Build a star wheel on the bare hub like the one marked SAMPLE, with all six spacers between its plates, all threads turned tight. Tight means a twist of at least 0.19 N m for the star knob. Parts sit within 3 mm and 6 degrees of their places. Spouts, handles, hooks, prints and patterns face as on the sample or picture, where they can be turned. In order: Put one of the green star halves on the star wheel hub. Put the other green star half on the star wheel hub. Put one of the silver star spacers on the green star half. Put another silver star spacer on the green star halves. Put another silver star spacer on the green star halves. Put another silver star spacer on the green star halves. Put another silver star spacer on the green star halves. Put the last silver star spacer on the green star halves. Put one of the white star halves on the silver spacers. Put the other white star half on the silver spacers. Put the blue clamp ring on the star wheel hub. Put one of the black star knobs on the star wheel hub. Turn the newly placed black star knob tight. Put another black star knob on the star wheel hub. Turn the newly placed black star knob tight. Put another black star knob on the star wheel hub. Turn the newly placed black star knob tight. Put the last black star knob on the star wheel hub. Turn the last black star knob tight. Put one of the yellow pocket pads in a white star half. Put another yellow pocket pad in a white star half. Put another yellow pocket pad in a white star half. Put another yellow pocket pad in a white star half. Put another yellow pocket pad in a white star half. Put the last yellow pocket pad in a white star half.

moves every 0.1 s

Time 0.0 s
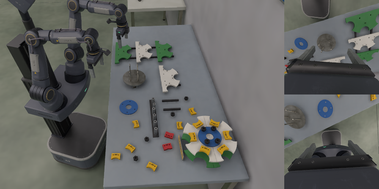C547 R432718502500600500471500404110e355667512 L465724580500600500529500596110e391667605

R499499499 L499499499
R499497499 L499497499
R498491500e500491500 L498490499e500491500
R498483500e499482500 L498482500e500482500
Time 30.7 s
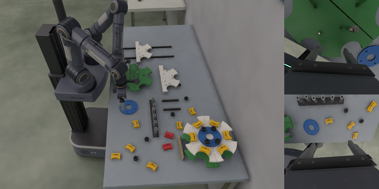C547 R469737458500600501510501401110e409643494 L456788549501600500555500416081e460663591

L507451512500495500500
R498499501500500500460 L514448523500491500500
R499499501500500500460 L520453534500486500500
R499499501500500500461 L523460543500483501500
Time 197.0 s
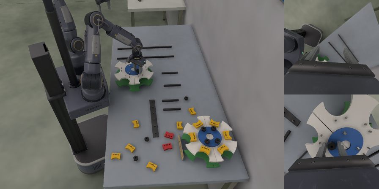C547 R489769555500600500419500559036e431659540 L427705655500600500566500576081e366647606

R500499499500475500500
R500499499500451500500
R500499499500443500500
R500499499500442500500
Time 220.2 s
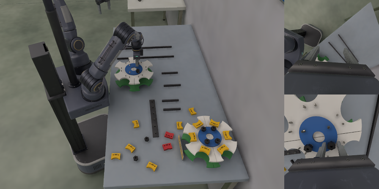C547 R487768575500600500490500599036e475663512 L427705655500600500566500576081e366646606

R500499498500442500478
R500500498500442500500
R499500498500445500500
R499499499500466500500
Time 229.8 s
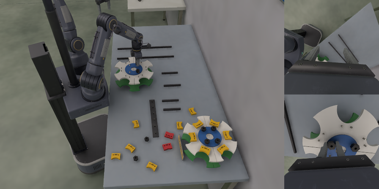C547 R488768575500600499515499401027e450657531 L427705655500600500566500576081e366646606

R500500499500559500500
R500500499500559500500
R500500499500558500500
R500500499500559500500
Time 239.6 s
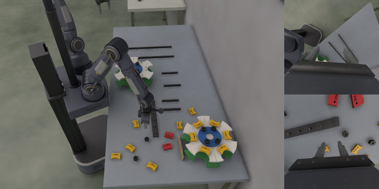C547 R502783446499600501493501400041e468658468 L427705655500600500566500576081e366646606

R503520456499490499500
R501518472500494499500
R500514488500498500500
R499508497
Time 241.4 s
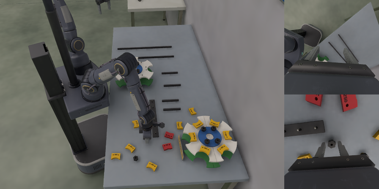C547 R503799434500600500502500400041e478669458 L427705655499600500566500576081e366646606

R499508500
R499504500
hold
hold
R499499500500500500473
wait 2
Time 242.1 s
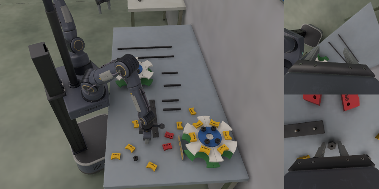C547 R503801434500600500502500400041e479671457 L427705655499600500566500576081e366646606

hold
hold
hold
hold
hold
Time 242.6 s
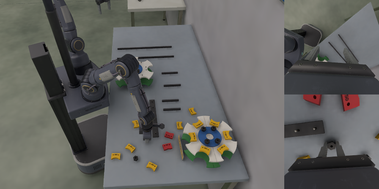C547 R503801434500600500502500400026e479671457 L427705655499600500566500576081e366646606

R499490500
R498479501500498499500
R497468510500491499500e482476515
R494462522500482500500e475471519
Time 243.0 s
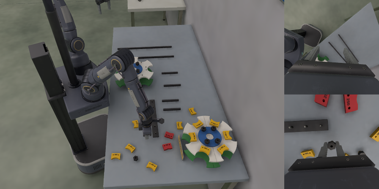C547 R502790437501600500512500401026e474665460 L427705654499600500566500576081e366646606

R491466537499469501500
R489472548500458500500
R488478553500454500500
R487481555500452500500
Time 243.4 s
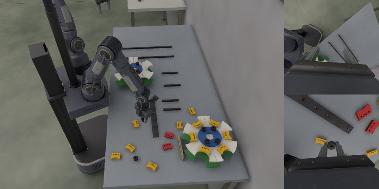C547 R498779458501600500568499427026e460653467 L427705655499600500566500576081e366646606

R487483556500451500500
R486483557501450501500
R487484555501452501500
R487484556500451500500
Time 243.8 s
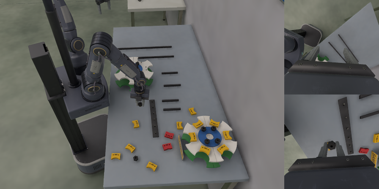C547 R493772483500600500600500494026e451649469 L427705655499600500566500576081e366646606

R487485556500452500500
R487485556501451500500
R486486556501451500500
R486487556501451500500
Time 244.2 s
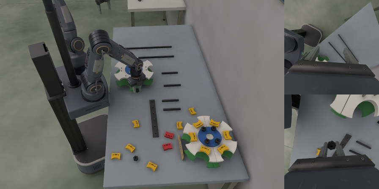C547 R487765507500600500577500564026e449648471 L427705655499600500566500576081e366646606

R487488558501450500500
R487490558500451501500
R487492557500451501500
R487494556501451500500
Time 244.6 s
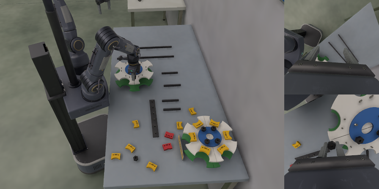C547 R482761533500600499512501599026e457649480 L427705655500600500566500576081e366646606

R487495557501450500500
R487496557501449500500
R486498558501449500500e521512538
R487500557501450500500e520515540
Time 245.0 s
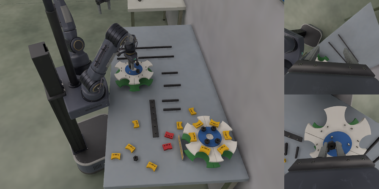C547 R477760559500600500438500579026e466653495 L427705655500600500566500576081e366646606

R488501550501456500500
R490503540501464500500
R494507525501477500500
R497510510501490500500
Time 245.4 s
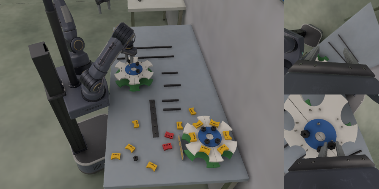C547 R473763574500600500410500543026e473660508 L427705655500600500566500576081e366646606

R499507502
R500502499500499500500
hold
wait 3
R500499498
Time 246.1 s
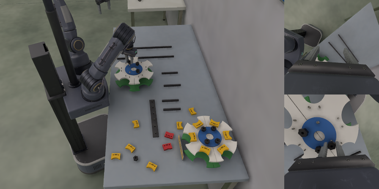C547 R473764574500600500409500541026e474661509 L427705655500600500566500576081e366646606

R500499497
hold
hold
hold
R499501499
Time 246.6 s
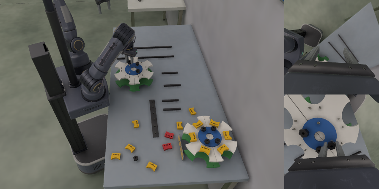C547 R473764574500600500409500541026e474661509 L427705655500600500566500576081e366646606

R499503499
R500504499
R500505499
R499505499
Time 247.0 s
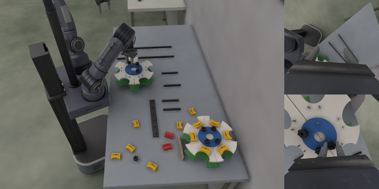C547 R474766574500600500409500541026e475662510 L427705655500600500566500576081e366646606

R499505499
R500505499500500499500
R500505499
R499499499
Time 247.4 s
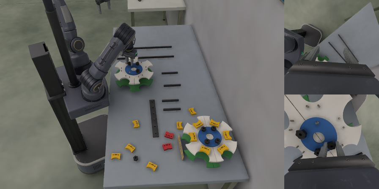C547 R474768574500600500409500541026e475662511 L427705655500600500566500576081e366646606

hold
hold
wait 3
R499499499500525500500
R499499499500550500500
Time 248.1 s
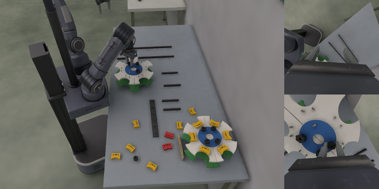C547 R474768574500600500423500564026e474662511 L427705655500600500566500576081e366646606

R499499499500558500500
R499499499500557500500
R499500499500559500500
R499500499500559500500
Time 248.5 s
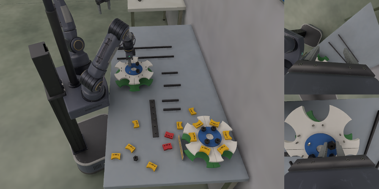C547 R474768574500600500500500600026e467658515 L427705655500600500566500576081e366646606

R499500499500558500500e481492510
R499499499500558500500
R499499499500558500500
R499499499500556500500
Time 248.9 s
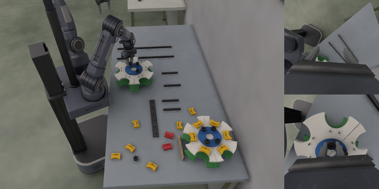C547 R473768574500600499577500563026e459655519 L427705655500600500566500576081e366646606

R499499500500543500500
R499499500501528500500
R499499500501520500500
R499499500500519500500
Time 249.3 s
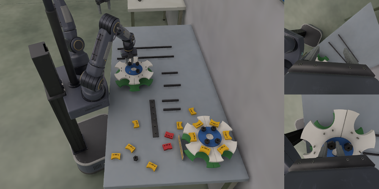C547 R473768574500600499597500525026e454654522 L427705655500600500566500576081e366646606

R499499500500519500500
R499499500501522500500
R499500500501535500500e486499508
R499500500500550500500
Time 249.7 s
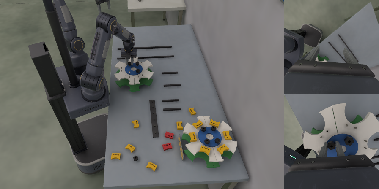C547 R473768574500600500598500479026e450654524 L427705655500600500566500576081e366646606

R499500500500556500500
R500500500501559500500
R500500499500559500500
R500500499500559500500
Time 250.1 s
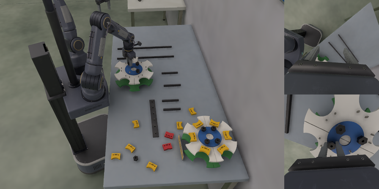C547 R473768574500600500545500411026e442654529 L427705655500600500566500576081e366646606

R500500499500560500500e476504515
R500500499500558500500
R500500499500557500500
R500500499500559500500
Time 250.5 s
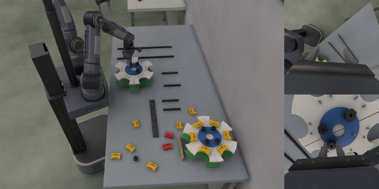C547 R473768574500600500458500409026e432656535 L427705655500600500566500576081e366646606

R500500499500558500500
R500500498500557500500
R500500498500558500500e476513517
R500500498500559500510
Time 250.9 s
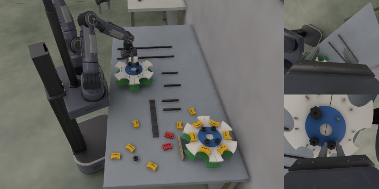C547 R473768574500600500403500475026e421660542 L427705655500600500566500576081e366646606

R500500498500558500500
R500500498500554500500
R499500498500534500500
R499500498500512500500
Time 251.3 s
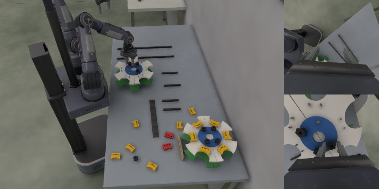C547 R473768574500600500407500537036e414665548 L427705655500600500566500576081e366646606

hold
hold
hold
hold
R500499499500475500500
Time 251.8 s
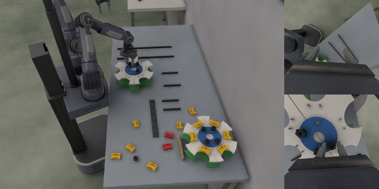C547 R473768574500600500405500532036e414666548 L427705655500600500566500576081e366646606

R500499499500450500500
R500499499500442500500e520486486
R500499499500441500500
R500499499500440500500
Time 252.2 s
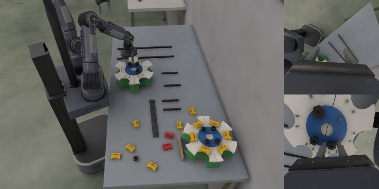C547 R474768574500600500414500448036e422660542 L427705655500600500566500576081e366646606

R500499499501440500500
R499499499501441500500
R499499499500441500500e521493488
R499500499500441500500
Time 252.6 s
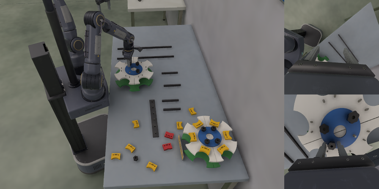C547 R474768574500600500488500401036e432655535 L427705655500600500566500576081e366646606

R499500499500442500500
R500499499500441500500
R500499499500442500500
R499499499500442500500
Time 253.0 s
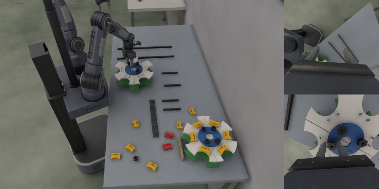C547 R474768574500600500569500428036e443654529 L427705655500600500566500576081e366646606

R499499499500441500500
R499499498500440500500e519501489
R499499498500442500500
R499500498500441500500
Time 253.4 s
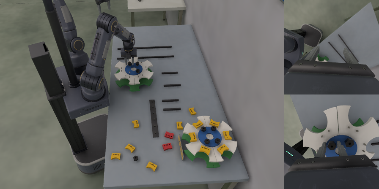C547 R473768574500600499599500511036e451654524 L427705655500600500566500576081e366646606

R500500499500441500500
R500499499501442500500
R499499499501442500500
R499500498500441500500e516505492
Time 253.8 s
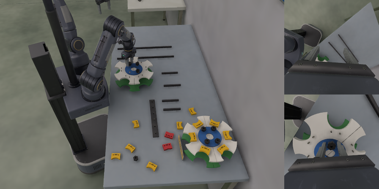C547 R473768574500600500554500584036e460656518 L427705655500600500566500576081e366646606

R499500498500441500500
R500500499500442500500
R500500498500441500500
R500499498500441500500
